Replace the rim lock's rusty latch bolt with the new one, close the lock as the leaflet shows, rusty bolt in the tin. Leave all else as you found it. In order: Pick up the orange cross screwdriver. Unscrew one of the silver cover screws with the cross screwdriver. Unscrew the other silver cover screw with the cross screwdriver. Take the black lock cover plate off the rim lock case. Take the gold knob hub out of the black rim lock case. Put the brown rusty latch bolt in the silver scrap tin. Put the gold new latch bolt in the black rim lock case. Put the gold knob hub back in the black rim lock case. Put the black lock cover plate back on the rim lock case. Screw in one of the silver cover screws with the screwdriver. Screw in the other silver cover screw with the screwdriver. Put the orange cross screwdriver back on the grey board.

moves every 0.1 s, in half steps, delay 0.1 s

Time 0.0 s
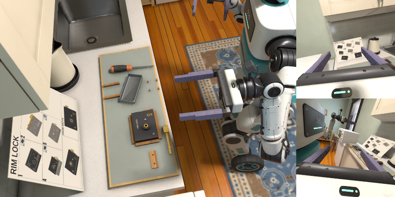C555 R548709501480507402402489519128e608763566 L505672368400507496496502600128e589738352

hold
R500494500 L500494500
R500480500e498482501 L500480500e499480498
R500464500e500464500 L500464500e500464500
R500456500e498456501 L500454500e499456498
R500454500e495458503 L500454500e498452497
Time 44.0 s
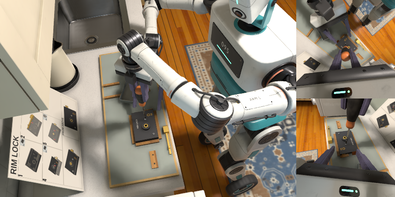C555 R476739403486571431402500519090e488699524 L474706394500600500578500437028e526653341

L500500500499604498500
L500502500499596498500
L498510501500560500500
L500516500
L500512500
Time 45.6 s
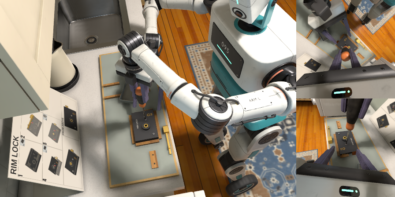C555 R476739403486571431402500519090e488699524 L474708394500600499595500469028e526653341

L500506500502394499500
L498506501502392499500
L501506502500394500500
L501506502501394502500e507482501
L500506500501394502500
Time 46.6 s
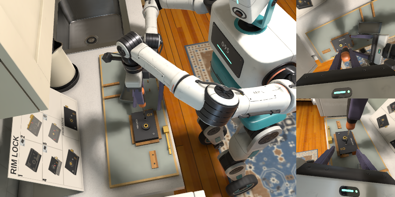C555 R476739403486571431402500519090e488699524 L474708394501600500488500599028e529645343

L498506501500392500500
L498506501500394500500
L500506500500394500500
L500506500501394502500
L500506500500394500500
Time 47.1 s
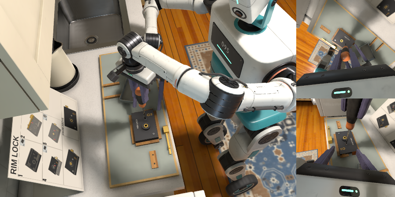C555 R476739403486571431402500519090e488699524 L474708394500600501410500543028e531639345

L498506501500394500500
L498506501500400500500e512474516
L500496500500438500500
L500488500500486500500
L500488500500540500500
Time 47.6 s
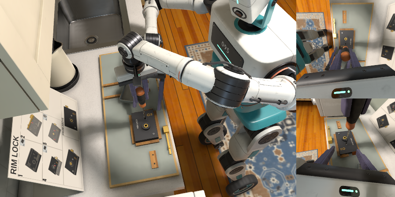C555 R476739403486571431402500519090e488699524 L474707394500600501405500469028e534634348

L500494500500582500500
L500500500500600500500
L498500501500604500500
L500500500500604500500
L500500500500604500500
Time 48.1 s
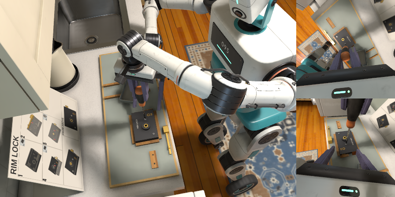C555 R476739403486571431402500519090e488699524 L474706394500600501413500549028e531640344

L500500500500604500500
L500500500500602500500
L500500500500602500500
L500500500500604500500
L500500500499604498500
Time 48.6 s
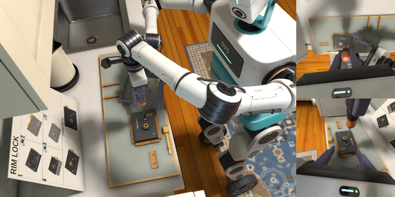C555 R476739403486571431402500519090e488699524 L474706394500600500493500600028e528645342

L500500500499604498500
L501500502500604500500e496510497
L500500500500604500500
L500500500500604500500
L500500500500604500500
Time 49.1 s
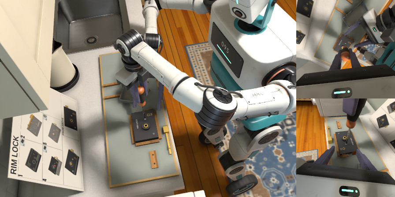C555 R476739403486571431402500519090e488699524 L474706394500600500581500559028e527649342

L500500500499604498500
L500500500499604498500
L500500500500604500500
L500500500500604500500
L500498500499604498500
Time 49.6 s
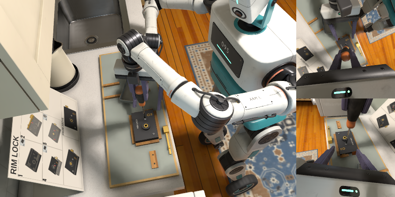C555 R476739403486571431402500519090e488699524 L474706394500600500593500464028e525654341

L500500500499604498500
L500500500500604500500
L500500500500598500500e499504498
L500508500499560498500
L501516502
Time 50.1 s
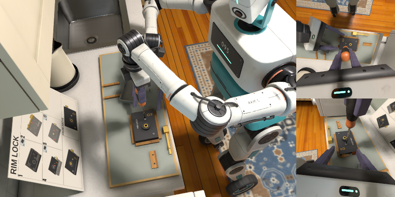C555 R476739403486571431402500519090e488699524 L474706394500600500526500403028e524656341

L500514500500502500500
hold
L500506500
L500506500500500500500
hold
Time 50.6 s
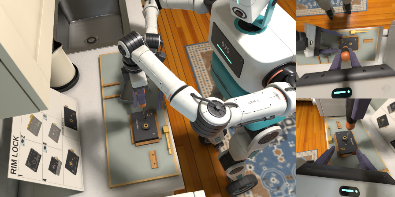C555 R476739403486571431402500519090e488699524 L474708394500600500523500403028e524657341

hold
L500506500500454500500
L500506500500410500500
L500506500500396500500
L500506500500394500500
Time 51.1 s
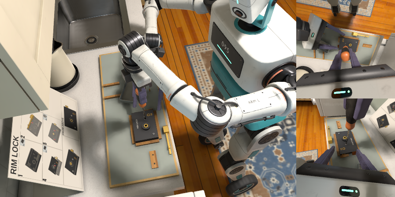C555 R476739403486571431402500519090e488699524 L474707394500600499561500421028e525655341

L500506500500394500500
L500506500501394502500
L500506500501394502500e506486499
L500506500503394501500
L500506500502394499500
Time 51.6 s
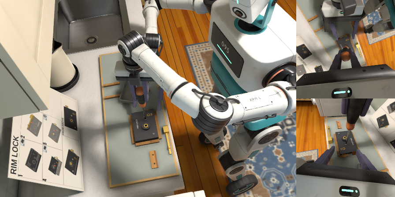C555 R476739403486571431402500519090e488699524 L474707394500600499600500509028e526652341

L498506501500394500500
L499506503500394500500
L501506502501394502500e509482500
L500506500501394502500
L498506501501394502500
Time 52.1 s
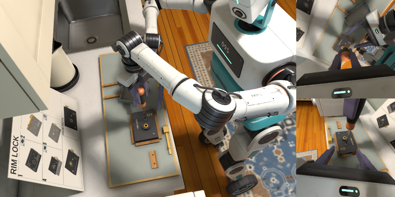C555 R476739403486571431402500519090e488699524 L474707394501600499546500589028e528648342

L498506501500394500500
L498506501501394502500
L500506500501392502500
L500506500501394502500
L498506501500394500500e508478507
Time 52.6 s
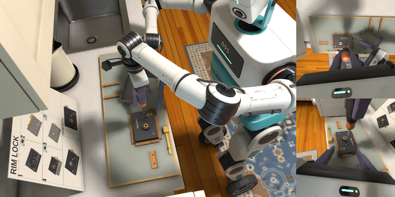C555 R476739403486571431402500519090e488699524 L474707394500600500450500586028e529643343

L498506501500394500500
L498506501500394500500
L500506500500394500500
L500506500500392500500
L500506500500400500500
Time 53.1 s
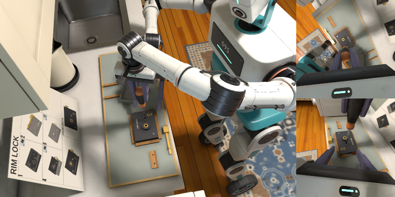C555 R476739403486571431402500519090e488699524 L474707394500600501400500504028e532637346

L500496500500438500500
L500488500500486500500
L500488500500540500500
L500494500500584500500
L500500500500600500500
